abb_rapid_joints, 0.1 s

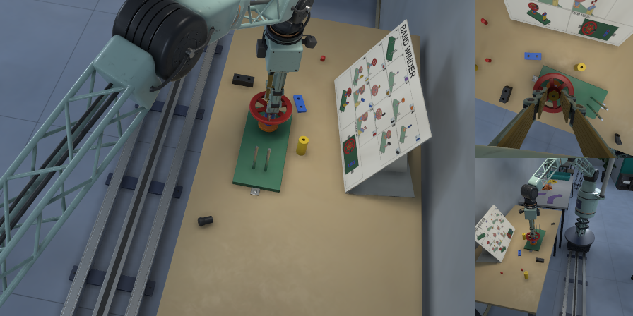R joints -32 61 58 0 61 -130, 899 539 133, 0 0 -100, -31 -95 0, 37. Torso joints 157. Base. Camera 336 -405 1331, 27 53 -80, 93 -37 7
MoveAbsJ [-31.7,61.0,58.0,0.1,61.1,-130.5], vmax, fine, tool0;
g_MoveTo 37.2;
Set_torso [156.6];
Set_base [0.0,0.0,0.0];

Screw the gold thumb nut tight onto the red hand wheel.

MoveAbsJ [-31.8,61.0,58.0,0.1,61.1,-150.4], vmax, fine, tool0;
